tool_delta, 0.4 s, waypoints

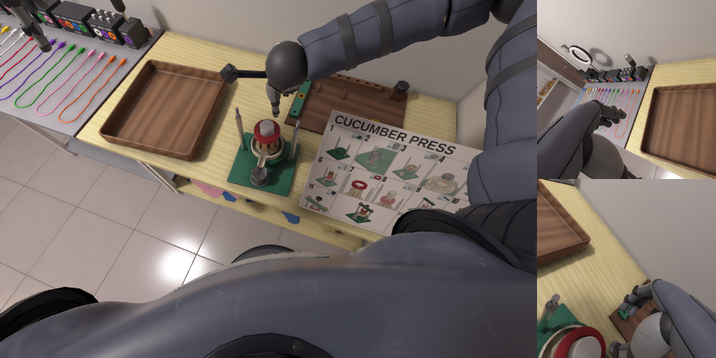R 18 452 417, 2 100 0, -1 0 100, 44, tips 15 17 125, 24 76 126, 7 76 125, -10 40 67, -22 39 60. L -368 222 375, 0 100 1, 46 0 -89, 96, tips 15 12 123, 21 -106 124, 4 -106 125, -13 -107 122, -28 -104 102. Base. Head -12 66. Camera 652, 0 91 41, 100 0 0

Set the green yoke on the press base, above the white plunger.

R440613565497494443499t500500500i500500500m500500500r500501499l500500499 L501500500 B500500500
